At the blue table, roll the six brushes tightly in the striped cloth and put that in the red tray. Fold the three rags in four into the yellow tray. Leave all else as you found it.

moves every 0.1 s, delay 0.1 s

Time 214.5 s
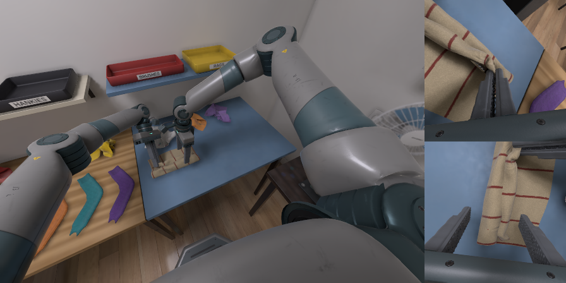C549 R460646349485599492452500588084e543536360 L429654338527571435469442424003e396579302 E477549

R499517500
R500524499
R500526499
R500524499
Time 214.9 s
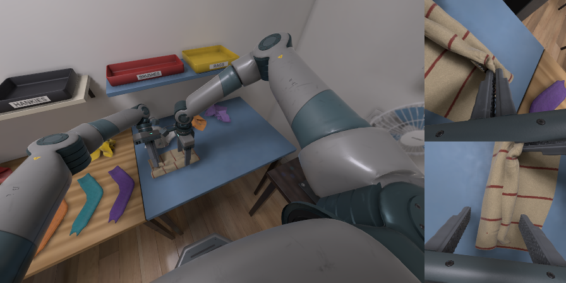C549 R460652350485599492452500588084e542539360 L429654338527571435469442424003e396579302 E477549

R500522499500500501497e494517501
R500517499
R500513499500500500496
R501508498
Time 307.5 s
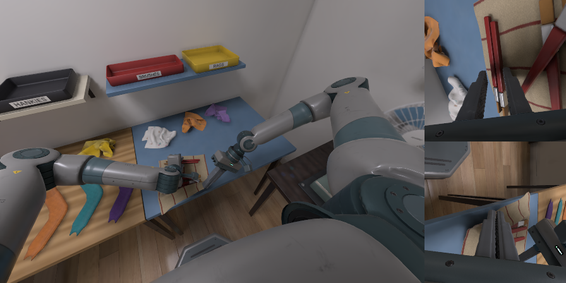C549 R488651312437569463429430490002e603563347 L456659348495569572505572431029e380583293 E477549

L500500498
hold
L500499498
hold
L500499497
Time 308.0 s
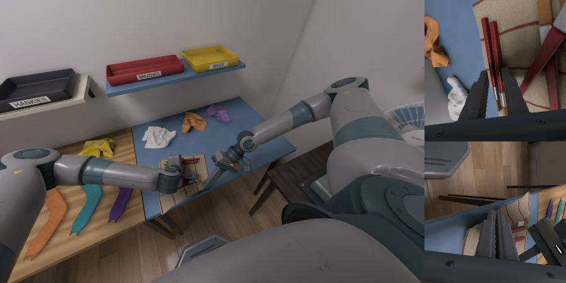C549 R488651312438569463429430490002e603563347 L457659348495569572505572431023e381583293 E477549

L500499496500500500503
L500499495
L500499494
L500498494
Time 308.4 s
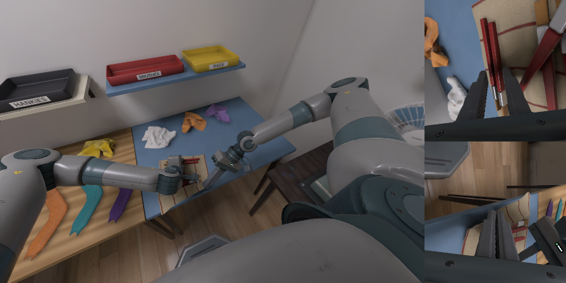C549 R488651312437569463429430490002e603563347 L457659347495570572505572431026e381584292 E477549

L500497493499500500500
L500496493498500500500e500494502
L501494493497500500503e500492503
L501492493496500500500e500489504
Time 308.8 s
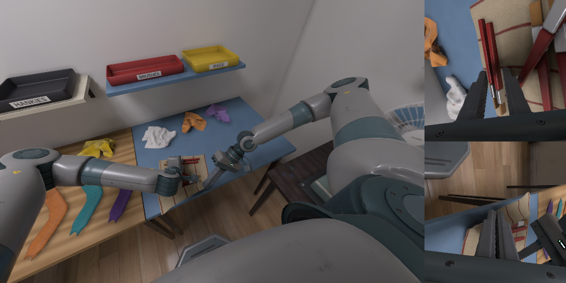C549 R488651312438569463429430490002e603563347 L457658345495571571505571430026e380583293 E477549

L501490493493500499500
L500487492490500499500
L500485492487500499500
L501483492485500499500
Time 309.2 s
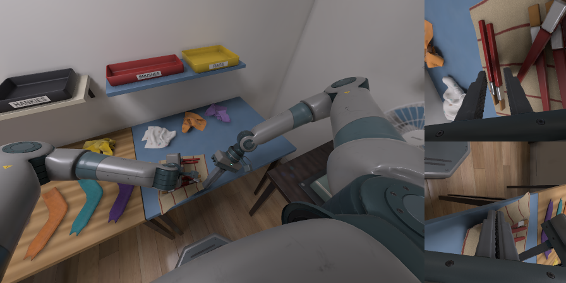C549 R488651312437569463429430490002e603563347 L457654342495577564506564423029e380578294 E477549

L501483492483500499503
L501484493484500499500
L501486494487500499500
L500490495492500499500
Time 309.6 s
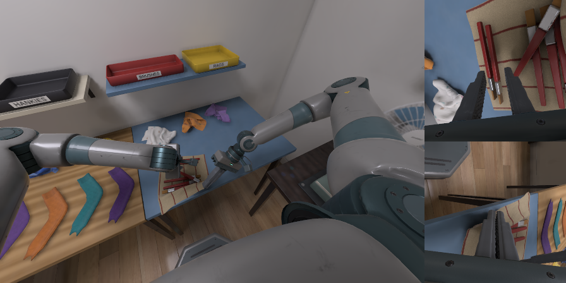C549 R488651312437569463429430490002e603563347 L458649340496588547506547412032e379568296 E477549

L500495496496500499500
hold
hold
L500500500499500500500
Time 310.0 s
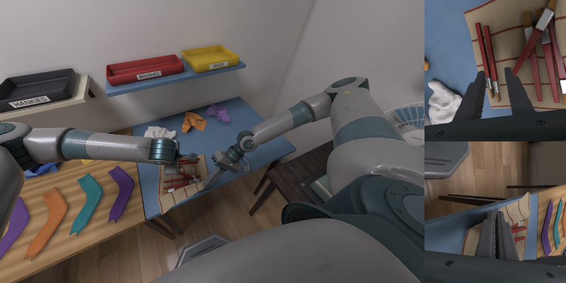C549 R488651312438569463429430490002e603563347 L458647339497591542507542410032e379565296 E477549

L499503505494500500500
L498506510489500499504
L497510515483500499500
L496512517480500498500
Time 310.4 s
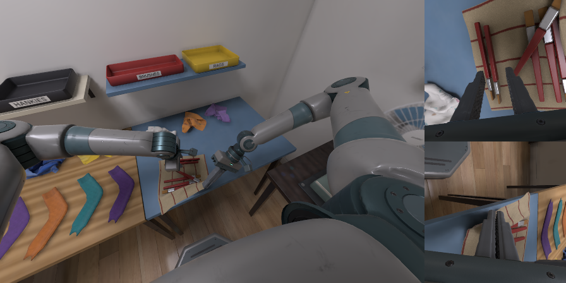C549 R488651312438569463429430490002e603563347 L457649342497594534507534406036e380564297 E477549

L497513518479500498500
L498514515481500498500
L499516510484500498500e519508510
L500517506488500499497
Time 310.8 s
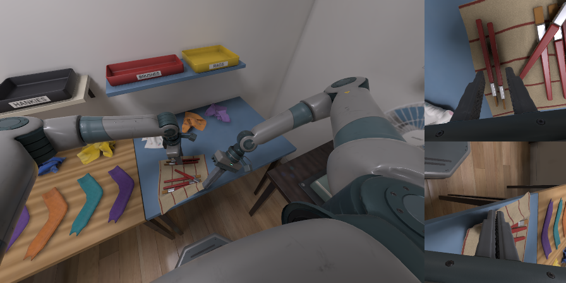C549 R488651312438569463429430490002e603563346 L456654348499600509507509401036e385564300 E477549

L500515503493500499500
L500513500
L499507499500500500500
hold
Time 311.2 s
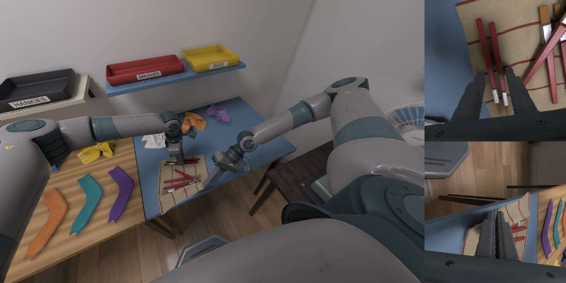C549 R488651312437569463429430490002e603563346 L456660349500600500507500400036e390567302 E477549

hold
L500499499
hold
hold
hold
L500499499500500500495
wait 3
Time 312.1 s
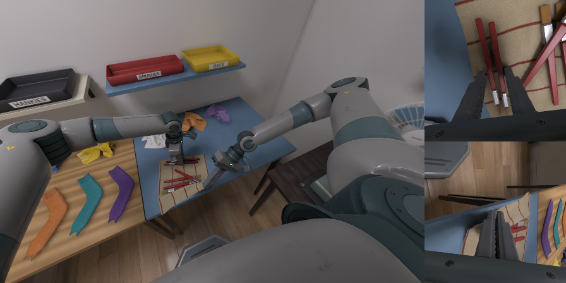C549 R488651312438569463429430490002e603563347 L457660349500600500507500400033e390568302 E477549

hold
L499499499500500500495
hold
L499499499500500500495
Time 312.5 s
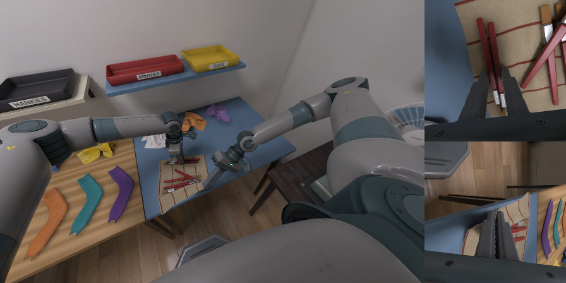C549 R488651312438569463429430490002e603563347 L457660349500600500507500400024e390568302 E477549

hold
L500499498500500500495
hold
hold
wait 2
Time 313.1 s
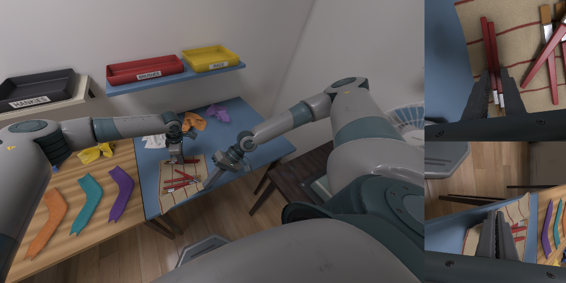C549 R488651312438569463429430490002e603563347 L456660349500600500507500400019e390568302 E477549

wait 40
L499499499504500500500
L499499499508500501500
L499499498512500501500
L499499497514500501500
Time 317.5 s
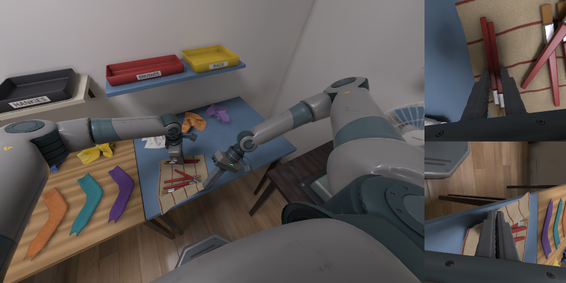C549 R488651312437569463429430490002e603563346 L456660349499600506507506400019e389568302 E477549

L500498497515500501500
L500498497516500501500
L500498497516500501500
L500498497516500501500
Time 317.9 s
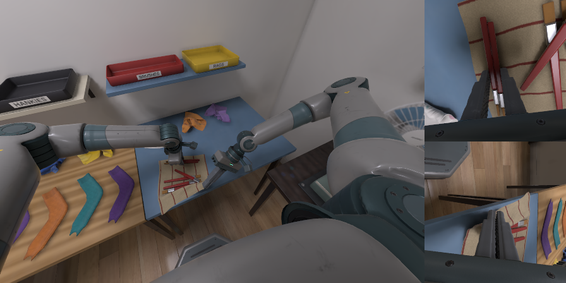C549 R488651312437569463429430490002e603563347 L456660349498597525507525403019e385567299 E477549

L500498497516500501500
L500498497516500501500e495509495
L499499497517500501500
L500499497517500501500
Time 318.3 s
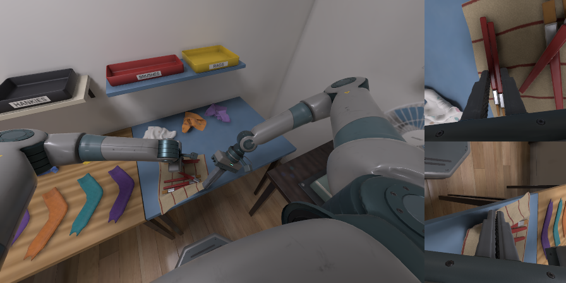C549 R488651312437569463429430490002e603563347 L456660348497590544507544410019e382570297 E477549

L500499496517500501500
L500499497516500501500
L500500497513500501500
L500499498510500501500
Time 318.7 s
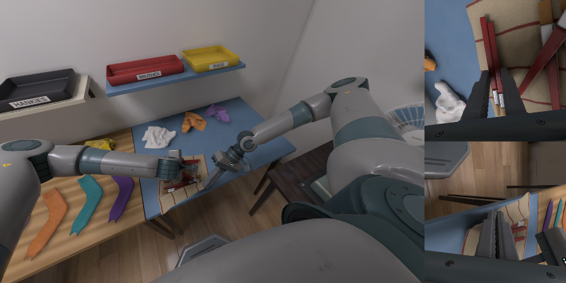C549 R488651312438569463429430490002e603563347 L457660347496579561506561421019e381577295 E477549

L500499498506500501500
hold
hold
hold
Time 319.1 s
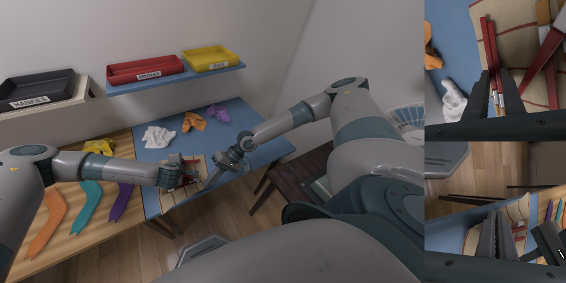C549 R488651312437569463429430490002e603563347 L457660347495574567505567426019e381581294 E477549

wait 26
L499499498501500500510
L499499497501500500506
L500501495
hold
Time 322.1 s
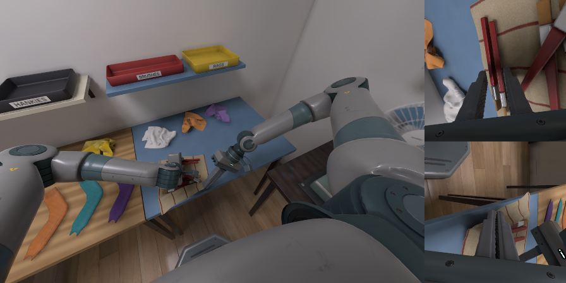C549 R488651312437569463429430490002e603563347 L457659347495574567505568426027e380581294 E477549

L500500498
hold
hold
L500500498
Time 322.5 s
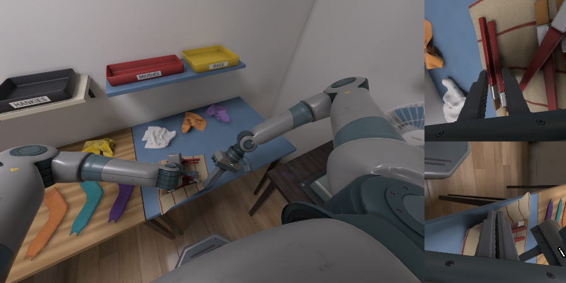C549 R488651312438569463429430490002e603563347 L457659347495574567505567426025e381581293 E477549

hold
hold
L500500497
L500499495
L500499494
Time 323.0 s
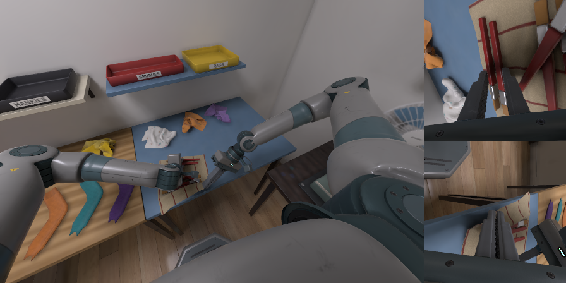C549 R488651312438569463429430490002e603563347 L457659347495574567505567426025e381581293 E477549

L500499494
hold
hold
L500499499
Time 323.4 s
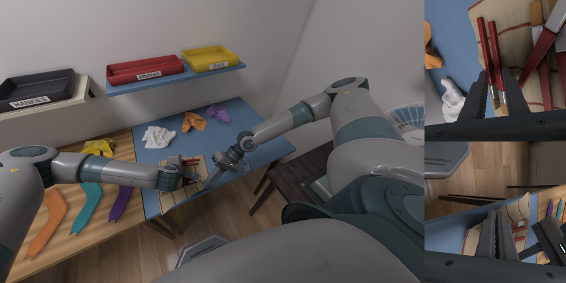C549 R488651312438569463429430490002e603563347 L457659345495574567505567426025e380582293 E477549

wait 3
L500497499497499499500
L500494498493499499497e500485505
L500492498490499499500
L501492498488500499500
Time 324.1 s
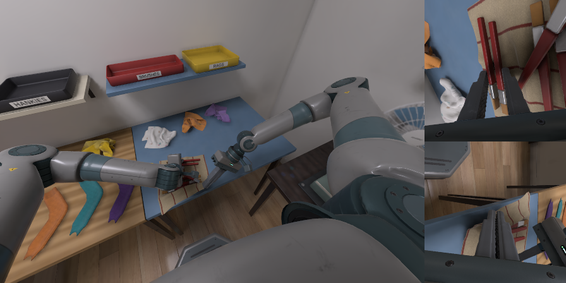C549 R488651312438569463429430490002e603563347 L457659345495576564506565424022e381580294 E477549

L501494499486500499500
L501496501484500499500
L500498504483500499500
L500499506482500498497
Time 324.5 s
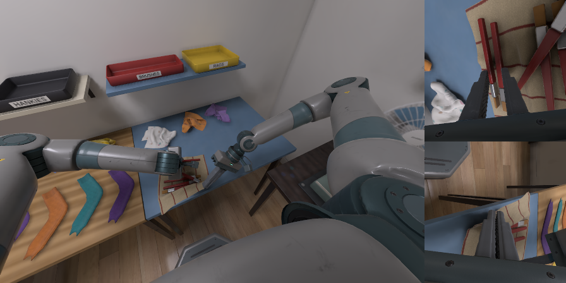C549 R488651312437569463429430490002e603563347 L457657345495586551507551414022e381572296 E477549

L501499508481500498500
L500498509481500498500
L500498508482500498500
L500499506483500498500
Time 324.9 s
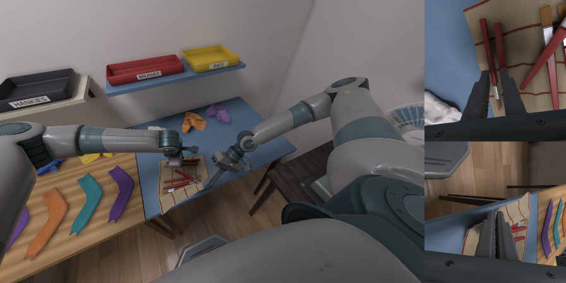C549 R488651312438569463429430490002e603563347 L457657348497596529508529405019e384566299 E477549

L500500504484500498500
L499501503485500499500
L500503501488500499500
L500505500491500499497
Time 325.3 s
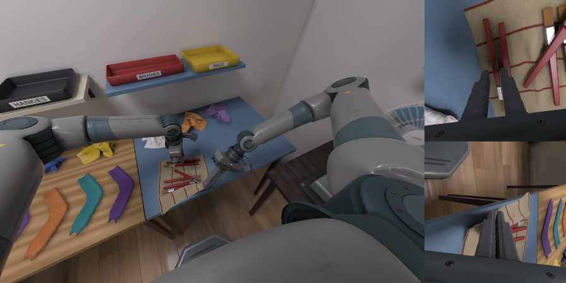C549 R488651312438569463429430490002e603563347 L457657350499600508508508401019e388565302 E477549

L500507499e507504503
L500508499
L499506499
hold
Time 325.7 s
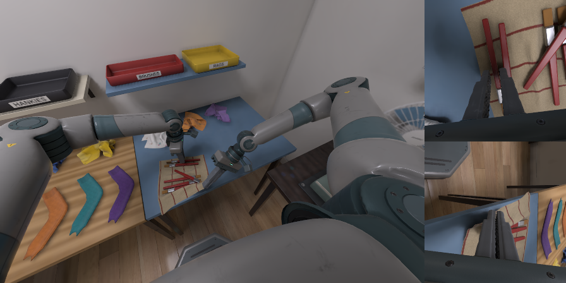C549 R488651312438569463429430490002e603563346 L458659350500600500508500400016e391566303 E477549

L499500499
hold
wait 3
L500499499500500500495
hold
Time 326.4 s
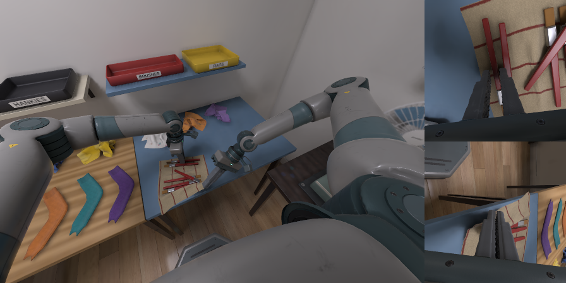C549 R488651312437569463429430490002e603563346 L457660351500600500508500400016e391567303 E477549

L500499499500500500497
hold
L499499499500500500497
hold
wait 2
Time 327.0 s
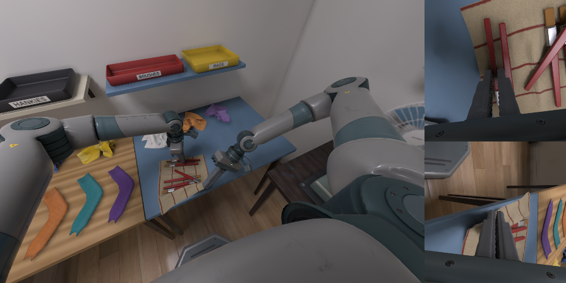C549 R488651312437569463429430490002e603563346 L457660351500600500508500400009e392567303 E477549

L499498499503500500500
L499498500506500500500
L499497501509500501500
L500496502511500501500
L500496502512500501500
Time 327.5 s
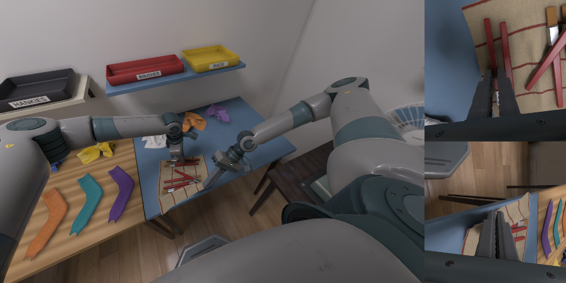C549 R488651312437569463429430490002e603563346 L457660351499600506508506401009e390566302 E477549

L500496502513500501500
L499498503514500501500
L499499503515500501500
L499500503516500501500
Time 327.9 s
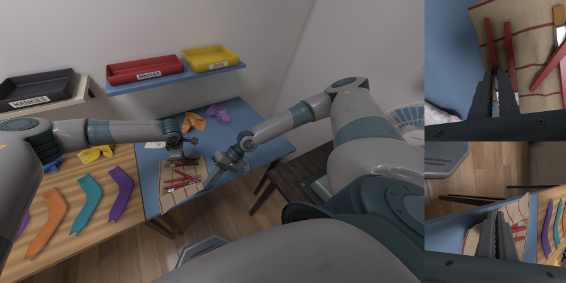C549 R488651312437569463429430490002e603563346 L457659352498598522508522403009e387565301 E477549

L499499503517500501500
L499499503517500501500
L499500502517500501500
L499500502516500501500e498513496
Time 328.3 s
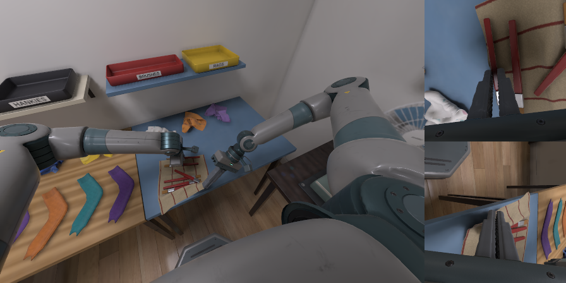C549 R488651312437569463429430490002e603563347 L457659354497591541507542409009e384569299 E477549

L499500501515500501500
L500501500513500501500
L500501498512500501500
L499501498511500501500
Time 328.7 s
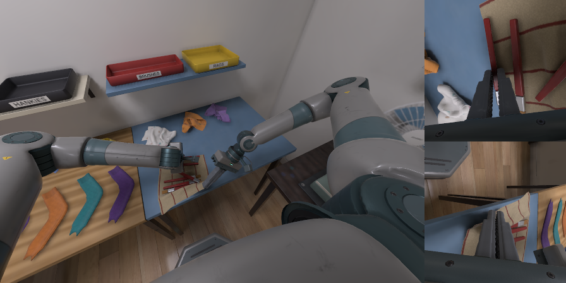C549 R488651312437569463429430490002e603563347 L457660355496582558507558419009e383574297 E477549

L499501498509500501500
hold
hold
hold
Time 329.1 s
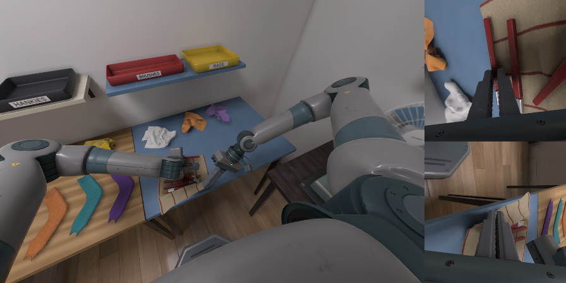C549 R488651312438569463429430490002e603563347 L457660355495575566506567426009e383578296 E477549

hold
L500499497500500500508
L500498496
hold
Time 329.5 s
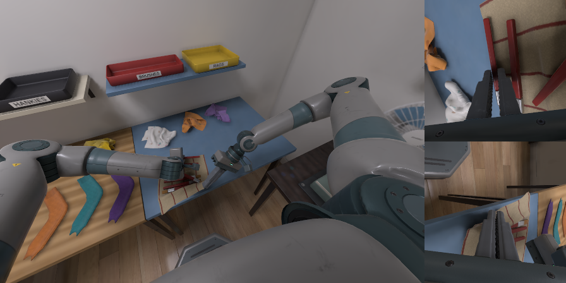C549 R488651312437569463429430490002e603563347 L457660355495574567506567426017e383579296 E477549

hold
hold
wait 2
L500499497
L500498496
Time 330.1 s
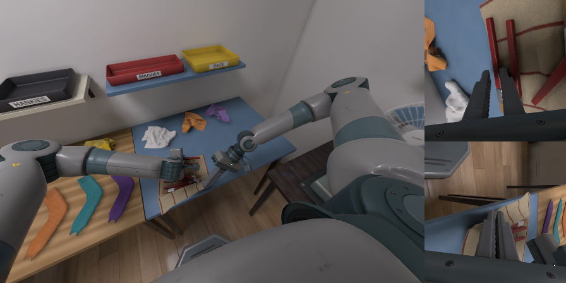C549 R488651312437569463429430490002e603563347 L457660354494574567506567426017e383579296 E477549

L500498494
L500497494
L500496495499500500500
L501493495498500500505
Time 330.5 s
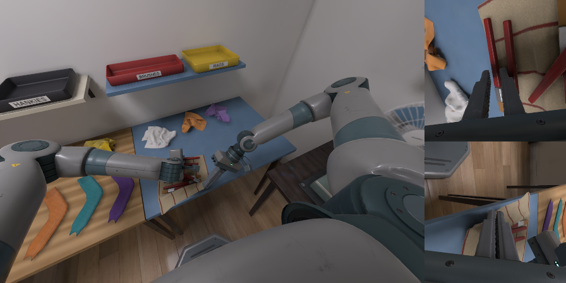C549 R488651312438569463429430490002e603563347 L457659352494574567506567426017e383579295 E477549

L501491495496500499500
L501489494494500499500
L500488493491500499500
L499488491489501500504
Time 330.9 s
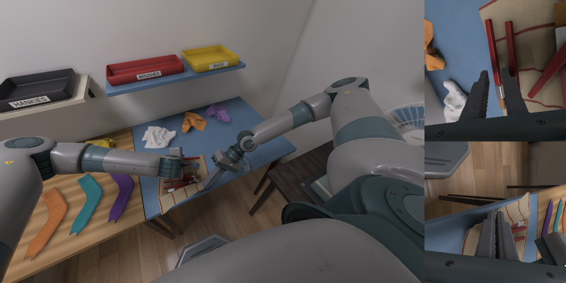C549 R488651312437569463429430490002e603563347 L457656351495578562506562422022e382576296 E477549

L499489487486503500500e497471504
L498488485484504500500e496469503
L498487483481505499500
L497487482480505499503
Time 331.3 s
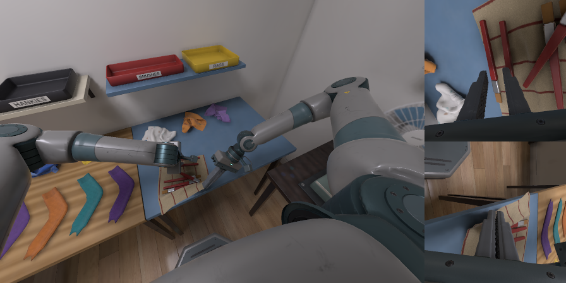C549 R488651312437569463429430490002e603563347 L457653346497588547503548412026e381567297 E477549

L497487482481505499500
L497488483482505499500
L498490485485504500500
L498492488488503500500
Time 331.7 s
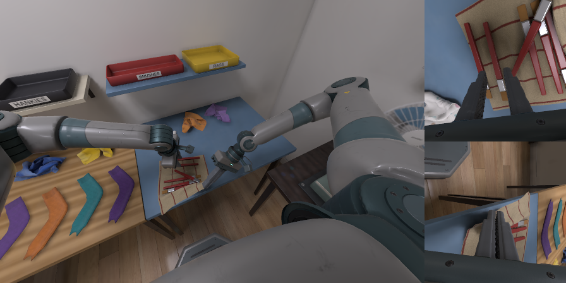C549 R488651312438569463429430490002e603563347 L456648341500597526498526403029e380557297 E477549

L499495492
hold
L499499498499500500500
hold
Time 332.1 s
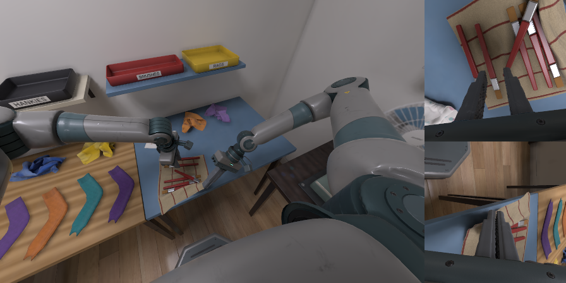C549 R488651312437569463429430490002e603563347 L456647338500598518496518402029e380554298 E477549

hold
L500502497499504499500
L499505496497508498500
L498508495495512498500
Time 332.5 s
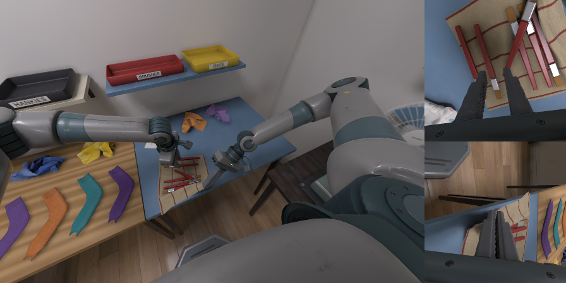C549 R488651312437569463429430490002e603563347 L456647338501599516493516402029e380555297 E477549

L498509494493515497497
L498510494492517497500
L498510494492518497500
L498510494493517497500
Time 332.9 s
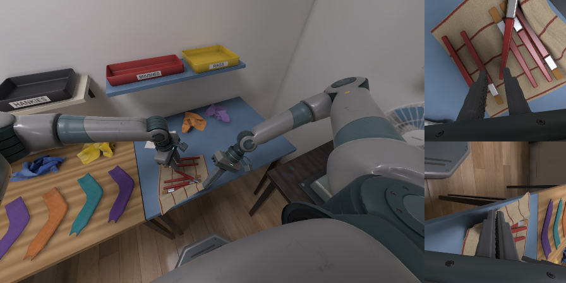C549 R488651312438569463429430490002e603563347 L455651336507600507475508403026e378557296 E477549

L498509493493516497500e501508500
L498508494494513498500e502506501
L498505495495510498500e503503502
L499503497497506499500e502505501
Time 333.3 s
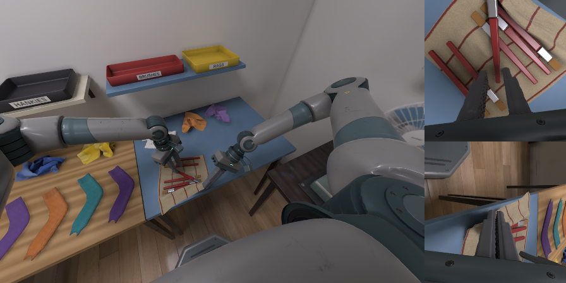C549 R488651312438569463429430490002e603563347 L455655335510599496458501409026e378559296 E477549

hold
hold
hold
hold
L500503498
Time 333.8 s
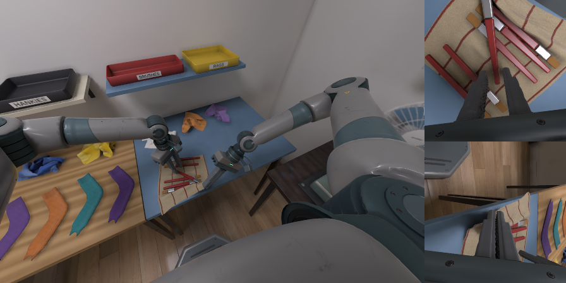C549 R488651312438569463429430490002e603563347 L454655334511599494454500411026e379560296 E477549

L500507498
L501511498
L501513498
L501512499
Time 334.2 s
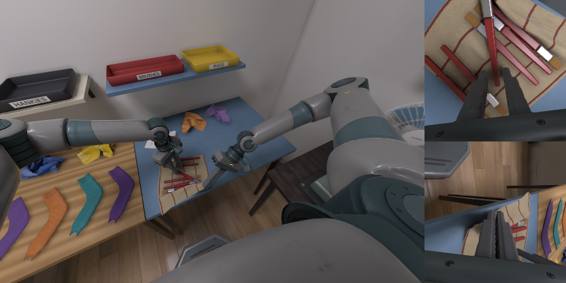C549 R488651312438569463429430490002e603563347 L455658334511599494454500411026e379562296 E477549

L501509499
L500505499
hold
hold
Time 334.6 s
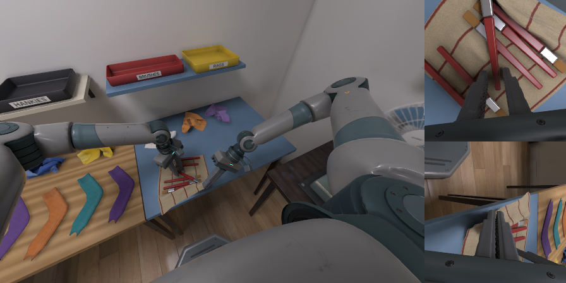C549 R488651312438569463429430490002e603563347 L455662334511599494454500411026e380565297 E477549

hold
L500499499501500500494
hold
L500499498500500500494
hold
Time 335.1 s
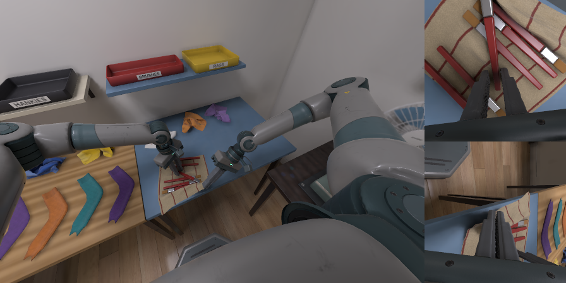C549 R488651312437569463429430490002e603563347 L455662334511599495454500411020e380565296 E477549

L499499499500500500495
hold
L500499499500500500497
hold
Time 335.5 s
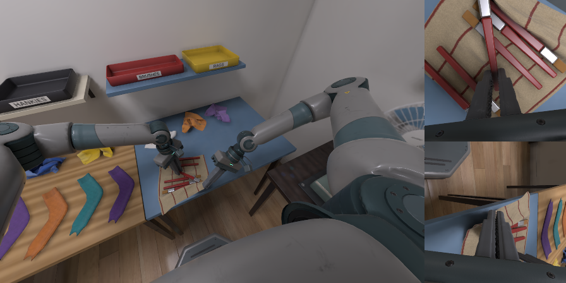C549 R488651312438569463429430490002e603563347 L455662334511599494454500411011e380565296 E477549

L500499499500500500497
L499499499500500500497
L499499499500500500497
L499499499500500500497
L500499499501500500497
L500499499501500500497
